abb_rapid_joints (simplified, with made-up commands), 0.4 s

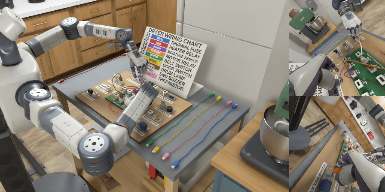R joints 78 81 -75 112 121 -70 -76, 437 -302 58, 21 4 -98, -15 99 1, 4, tips 14 33 124, 16 59 126, 7 44 66, -10 42 58, -22 41 53. L joints 103 10 -97 71 118 -56 -24, 579 -106 123, 0 0 -100, -17 98 0, 10, tips 16 -29 124, 15 -65 126, 7 -44 74, -10 -40 66, -22 -39 59. Torso joints 597. Base. Camera -27 -1065 789, 46 68 -57, 82 -57 -2
T_ROB_R: MoveAbsJ [78.1,81.1,-74.5,112.3,121.4,-70.5,-76.0], v10, fine, tool0;
T_ROB_R: g_MoveTo 3.6;
T_ROB_R: Set_thumb [14.4,32.6,124.2];
T_ROB_R: Set_index [15.7,58.5,125.6];
T_ROB_R: Set_middle [6.7,43.9,65.7];
T_ROB_R: Set_ring [-9.9,41.8,58.0];
T_ROB_R: Set_little [-21.9,40.5,52.6];
T_ROB_L: MoveAbsJ [103.3,10.5,-96.9,71.5,118.1,-55.5,-24.2], v10, fine, tool0;
T_ROB_L: g_MoveTo 10.0;
T_ROB_L: Set_thumb [15.5,-29.2,124.3];
T_ROB_L: Set_index [14.9,-64.6,125.7];
T_ROB_L: Set_middle [6.6,-43.8,73.7];
T_ROB_L: Set_ring [-10.0,-40.2,65.7];
T_ROB_L: Set_little [-21.6,-39.3,59.1];
Set_torso [597.0];
Set_base [0.0,0.0,0.0];

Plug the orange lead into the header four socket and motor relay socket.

T_ROB_R: MoveAbsJ [76.9,82.4,-74.6,111.6,124.4,-68.6,-77.7], v20, fine, tool0;
T_ROB_R: g_MoveTo 0.0;
T_ROB_R: Set_thumb [15.4,40.2,122.3];
T_ROB_R: Set_index [16.7,50.6,123.1];
T_ROB_R: Set_middle [6.6,43.9,65.8];
T_ROB_R: Set_ring [-9.9,41.8,57.9];
T_ROB_R: Set_little [-21.7,40.5,52.7];
T_ROB_L: MoveAbsJ [103.3,10.4,-96.9,71.4,118.1,-55.5,-24.2], v10, fine, tool0;
T_ROB_L: g_MoveTo 10.6;
T_ROB_L: Set_thumb [15.3,-29.0,124.3];
T_ROB_L: Set_index [14.4,-65.0,125.8];
T_ROB_L: Set_middle [6.5,-44.4,73.0];
T_ROB_L: Set_ring [-10.1,-40.9,65.0];
T_ROB_L: Set_little [-21.1,-39.4,59.2];
Set_base [0.0,-0.1,0.0];
